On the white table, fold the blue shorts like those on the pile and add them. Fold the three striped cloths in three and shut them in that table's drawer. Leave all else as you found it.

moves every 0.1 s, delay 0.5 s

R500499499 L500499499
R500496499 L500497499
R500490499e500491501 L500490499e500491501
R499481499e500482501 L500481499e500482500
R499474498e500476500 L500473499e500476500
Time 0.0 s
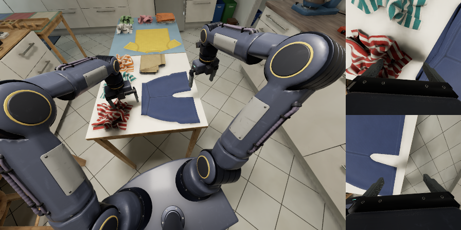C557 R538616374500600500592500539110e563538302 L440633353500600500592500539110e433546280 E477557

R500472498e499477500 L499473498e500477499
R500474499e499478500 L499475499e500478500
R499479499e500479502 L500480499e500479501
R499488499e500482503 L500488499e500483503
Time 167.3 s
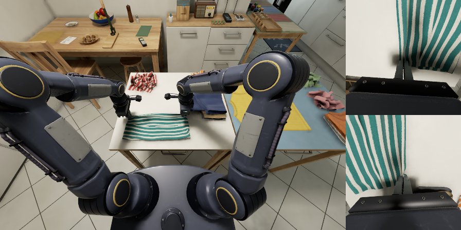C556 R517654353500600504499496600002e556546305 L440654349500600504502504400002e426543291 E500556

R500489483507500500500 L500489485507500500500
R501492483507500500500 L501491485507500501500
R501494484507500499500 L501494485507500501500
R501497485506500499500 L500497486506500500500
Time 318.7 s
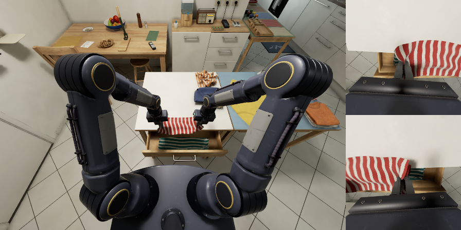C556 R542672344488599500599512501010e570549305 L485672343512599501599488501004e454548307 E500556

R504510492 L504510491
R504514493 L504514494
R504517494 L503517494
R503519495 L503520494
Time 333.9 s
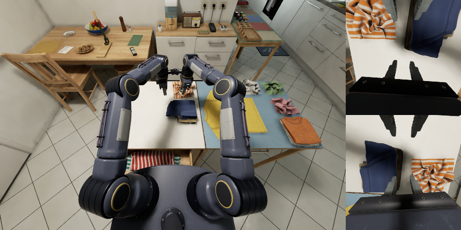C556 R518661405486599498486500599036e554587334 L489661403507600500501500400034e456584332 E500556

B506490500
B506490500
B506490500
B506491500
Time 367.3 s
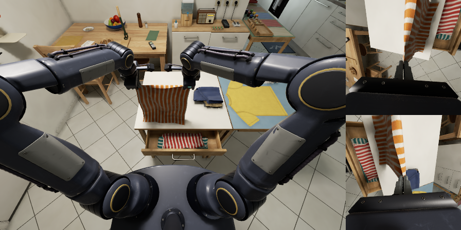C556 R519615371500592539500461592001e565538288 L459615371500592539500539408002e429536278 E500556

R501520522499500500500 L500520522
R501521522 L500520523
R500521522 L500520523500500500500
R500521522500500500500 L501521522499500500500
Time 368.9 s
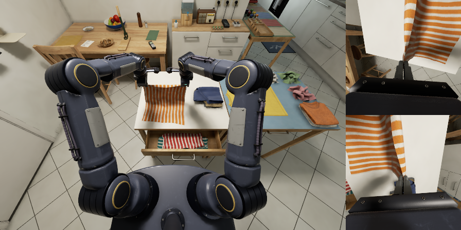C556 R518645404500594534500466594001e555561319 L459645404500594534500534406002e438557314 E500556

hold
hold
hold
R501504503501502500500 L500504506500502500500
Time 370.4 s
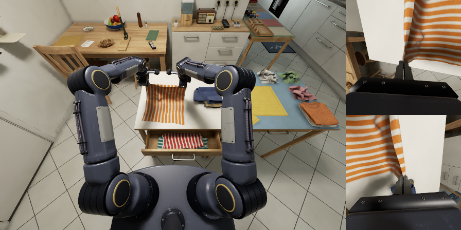C556 R519655413504593537510463592001e549569325 L458655417504593537491537408002e438569324 E500556

R500507501502500500500 L500507503503500500500
R500505496502500500500 L500505496
R500503491503500499500 L499503491502500500500
R500502488 L499502488502500500500
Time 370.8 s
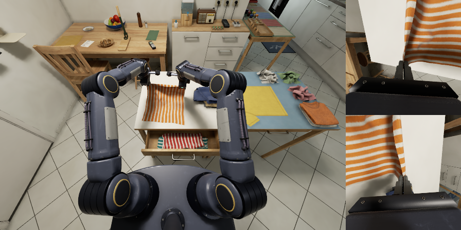C556 R519662419504591540510459591001e547576329 L459662426504592540491540409002e440579330 E500556

R499502485502500500500 L499503485502500500500
R500502483502501500500 L500503483502500500500
R500503482502501500500 L500503483502500500500
R500504482502500500500 L500503483502500500500
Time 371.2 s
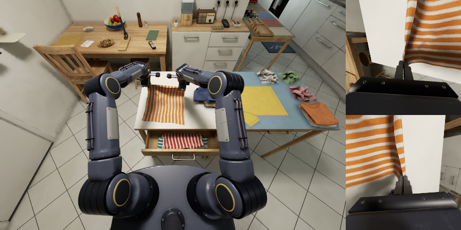C556 R519665419504590543510457590001e546578330 L459665427504590543491543410002e440582331 E500556

R499507482 L499505482502500500500
R500508481501500499500 L500508481
R500510479502500499500 L499510480502501500500
R499511479 L499512479
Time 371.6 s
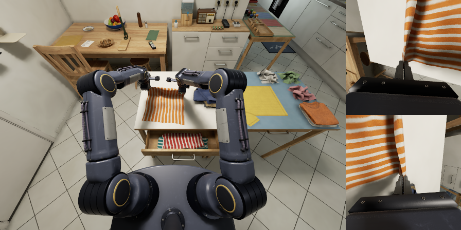C556 R519666413505589546510454588001e545573327 L458667421504589545491545411002e439577328 E500556

R499512481502500500500 L499512480502500500500
R500513484 L500513483
R500514486 L500513487501500500500
R500513489 L499513489
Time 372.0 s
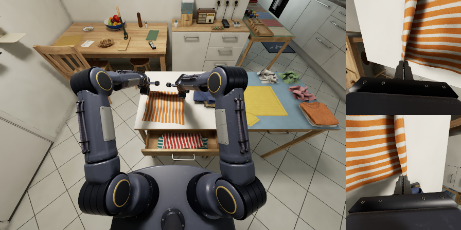C556 R518669406505588547509452587001e543568324 L458669414504588547491547412002e438571325 E500556

R499513491 L499513491
R500513492 L500513491
R499512492 L500512493
R500512493 L500511493
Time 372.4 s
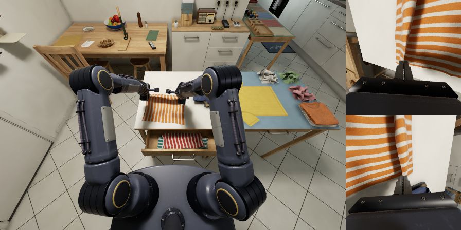C556 R518675399505587549509450586001e537566322 L458675407505587549491549413002e440568324 E500556

R500510494 L500510494
R500508495501500500500 L500508495
R500505496 L500504497
L500501498
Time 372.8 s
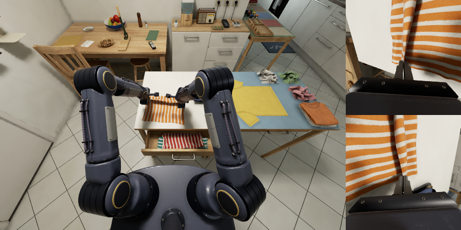C556 R518680396505587549509450586001e532567321 L457681404505587549491549414002e442569325 E500556

R501499499
hold
hold
hold
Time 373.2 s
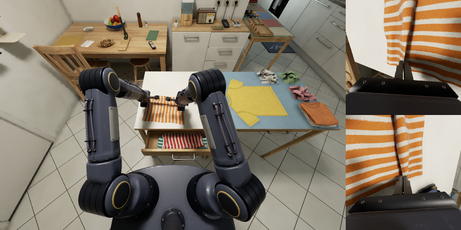C556 R517685394505587550509450586001e527569321 L457685402505587549491549414002e445571326 E500556

R500500498 L500499497501500500500
R500500496500500500510 L500500495501500499510
R500500495500500500507 L500499495501500499506
R501499496500500500511 L500499496500500500510
R500499497 L501498496
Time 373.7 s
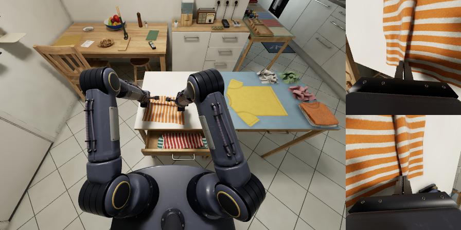C556 R517685394505587550509450586001e526570321 L457685402505587549491549414002e445571326 E500556

R500498497500500500508 L500498496500500500512
R500497496 L500497496
R500497496500500500506 L499497496500500500515
R500497496 L500497496
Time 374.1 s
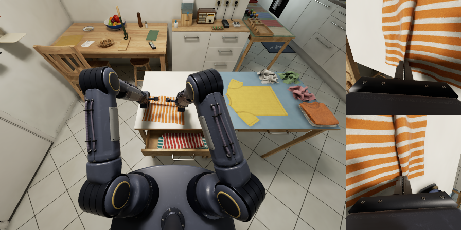C556 R517685393505587550509450586003e525569321 L457685400506586550492550414002e445571326 E500556

R500496496 L500496495
R500494494499500501500 L500495494499500501500
R500493492498500501504 L500493492498500501504
R500492489497500500500 L500491490497500500500
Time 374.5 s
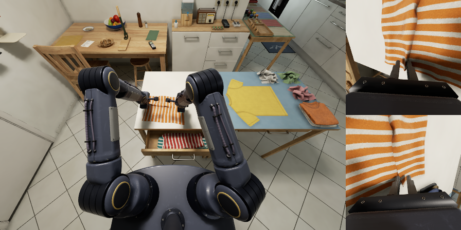C556 R517685392505587549509450586023e525569320 L457684399506587550491550414024e445570325 E500556

R500491488497500500500 L500490488497500500500
R499491486497500500500 L499491486497500500500
R501492485496500500503 L500492485496500501503
R500495483494500501500 L499494483494500501500
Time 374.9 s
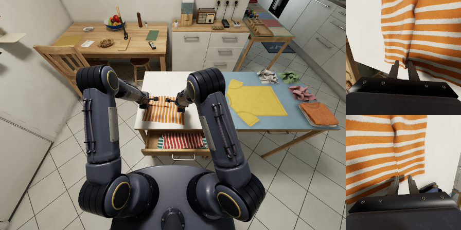C556 R517683390505587549509451587028e526567319 L457683397505587549491549413028e446568324 E500556

R501496482492501501500 L499496481492499501500
R501497480490501501500 L499497480491499501500
R501497478490501501500 L499498477490499501500
R502498477490500502500 L499498476490499501500
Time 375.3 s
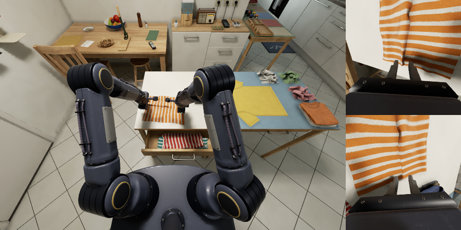C556 R517680385505589545509455589031e530563318 L456680393505589545491545411031e443564321 E500556

R501499477490500502503 L498498477490499500503
R501499477490501501500 L498498478490498500500
R500500478490501501500 L498499478490498501500
R500501479491501501500 L499502479491499501500
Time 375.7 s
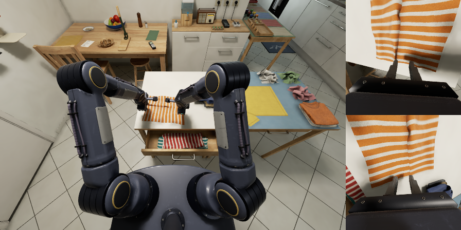C556 R517678378504594534511466593031e538560318 L456678385503594535491535407031e440561319 E500556

R502503480492501501500 L499504480491500501500
R501507480493501501500 L499506480492499501500
R500509482493500501500 L499508481492499500500
R500510485493500501500 L499510485492499500500
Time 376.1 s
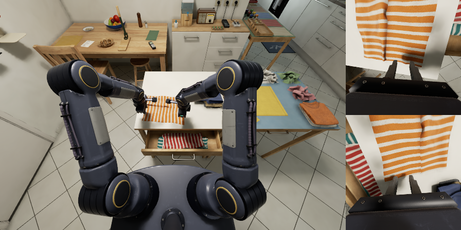C556 R517678369503598521512479597031e546559318 L455678376502598521493521403034e436560317 E500556

R500510489493501501500 L499510489492499500500
R499510493 L500510494
R500510497 L501510497
R501509499 L500509499
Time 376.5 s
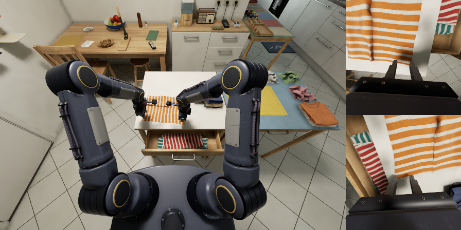C556 R517680361501600510513490599034e550560319 L454680368500600509494509401034e435560317 E500556

R501508500 L500508499
R501505499
hold
R500499499
